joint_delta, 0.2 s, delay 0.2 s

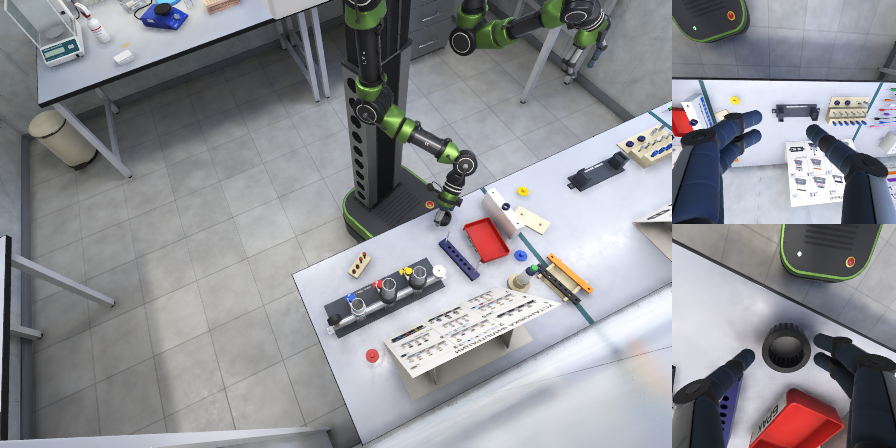R joints -20 -5 79 -40 -82 -74, 401 -181 39, 0 0 -100, -22 97 0, 64, tips 0 -41 146, 12 40 147, -12 40 147. L joints 5 -3 135 -38 -98 -129, 448 324 386, 19 5 -98, 34 93 12, 48, tips 0 33 145, 12 -32 147, -12 -32 146. Torso joints 831. Base. Camera 717 -824 1218, -42 25 -87, 66 74 -10

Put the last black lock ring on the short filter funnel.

R499503484499511510485t500508500i500492500m500492500 L500500500500500500501t500500500i500500500m500499500 B500500500
